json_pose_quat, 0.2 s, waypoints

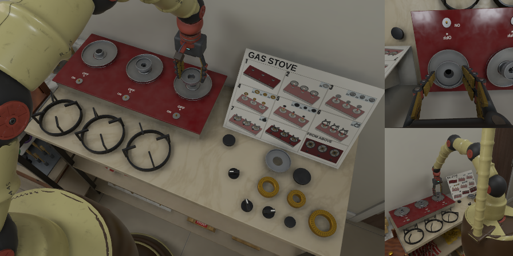R 734 -57 999, 1 0 -100, 0 100 0, 72. Base. Camera 111 -328 1790, 46 20 -87, 38 -92 -1
{"arm": {"position": [0.734, -0.057, 0.999], "rotation": [0.003, 0.002, 1.000, 0.000], "gripper": 0.072}, "base": [0.000, 0.000, 0.000]}

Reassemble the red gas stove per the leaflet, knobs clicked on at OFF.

{"arm": {"position": [0.734, -0.058, 0.999], "gripper": 0.062}}
